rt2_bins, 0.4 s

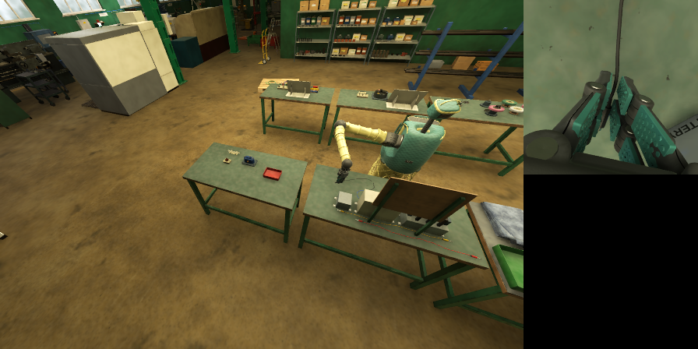R 646 -539 932, 1 -2 -100, 75 66 0, 10. Base. Camera 1986 -593 2300, -58 -37 -73, -47 88 -6

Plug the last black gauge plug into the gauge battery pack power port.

0 140 142 133 127 128 184 255 128 128 128
